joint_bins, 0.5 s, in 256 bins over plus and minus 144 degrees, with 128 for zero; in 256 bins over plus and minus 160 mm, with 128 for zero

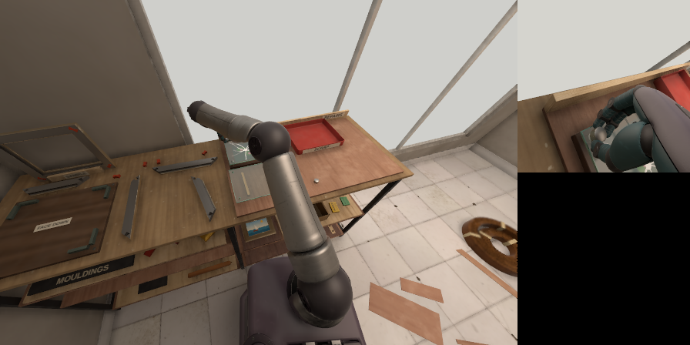R joints -22 55 24 49 -58 75 89, 687 273 69, 0 0 -100, 77 -63 0, 11, tips 15 35 123, 24 62 125, 6 59 124, -10 41 57, -21 40 53. Torso joints 593. Base. Camera 19 152 613, 64 -3 -77, -5 -100 0

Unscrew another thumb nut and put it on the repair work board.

144 126 143 138 131 106 88 0 128 133 126 127 126 127 127 126 127 127 129 128 128 129 127 127 128 128 128
